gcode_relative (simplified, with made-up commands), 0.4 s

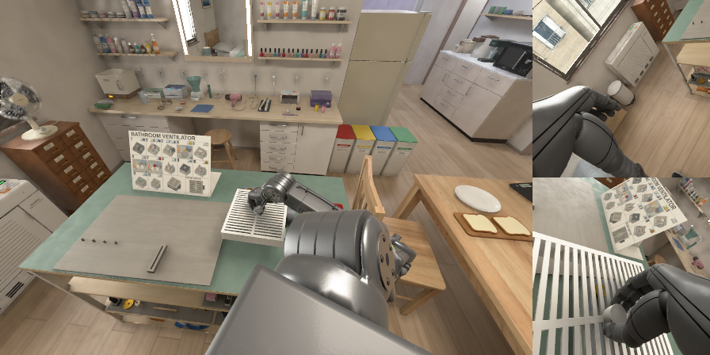R 334 -470 186, -1 0 -100, 94 -35 -1, 19, tips 13 21 104, 20 53 105, 5 53 105, -9 35 47, -18 35 43. L 383 415 421, 0 0 -100, -100 0 0, 81, tips 13 10 103, 18 -89 104, 3 -90 105, -11 -90 102, -24 -88 86. Base. Head -62 42. Camera 90 -74 757, 34 -66 -67, -89 -46 0

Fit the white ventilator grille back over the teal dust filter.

T1 G91 G1 X23.8 Y-71.7 Z-8.4 A0.0 B0.0 C0.0 S4.4
T2 G91 G1 X0.1 Y-0.3 Z0.1
